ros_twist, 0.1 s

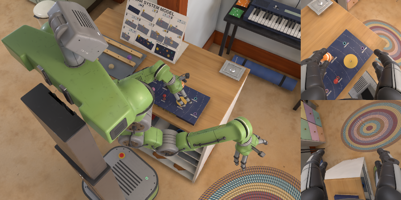R 378 -574 1076, 26 -33 -91, -96 6 -29, 126, tips 18 -74 147, 18 74 147, -18 74 147, -18 -74 147. L 467 -140 1013, 39 -33 -86, -64 -77 0, 116, tips 19 65 147, 18 -67 147, -18 -68 147, -18 68 147. Base. Camera -215 -575 2260, 36 37 -85, 67 -74 -3

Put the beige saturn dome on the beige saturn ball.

right_twist: {linear: {x: 0.000, y: 0.000, z: 0.000}, angular: {x: 0.00, y: 0.00, z: 0.00}}
right_gripper: {position: 0.126}
right_thumb: {thumb_x: 0.000, thumb_y: 0.000, thumb_z: 0.000}
right_index: {index_x: 0.000, index_y: 0.000, index_z: 0.000}
right_middle: {middle_x: 0.000, middle_y: 0.000, middle_z: 0.000}
right_ring: {ring_x: 0.000, ring_y: 0.000, ring_z: 0.000}
left_twist: {linear: {x: -0.007, y: 0.179, z: 0.077}, angular: {x: 0.08, y: 0.11, z: 0.24}}
left_gripper: {position: 0.101}
left_thumb: {thumb_x: 0.000, thumb_y: -0.020, thumb_z: 0.000}
left_index: {index_x: 0.000, index_y: 0.036, index_z: 0.001}
left_middle: {middle_x: 0.000, middle_y: 0.031, middle_z: 0.002}
left_ring: {ring_x: 0.000, ring_y: -0.027, ring_z: 0.002}
cmd_vel: {linear: {x: 0.000, y: 0.000}, angular: {z: 0.00}}
